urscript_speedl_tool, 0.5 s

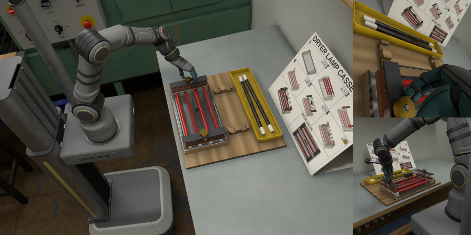R -75 908 931, -1 100 1, 80 1 -60, 36, tips 13 15 105, 20 63 106, 6 64 105. Base. Camera 1009, -11 78 62, 99 13 0

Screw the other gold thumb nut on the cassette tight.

speedl(in_tool([-0.002, -0.002, -0.003, 0.01, 0.01, -1.38]), a=5)
rq_move(141)
set_thumb([0.000, 0.000, 0.000])
set_index([0.000, 0.000, 0.000])
set_middle([0.000, 0.000, 0.000])
set_base([0.000, 0.000, 0.000])
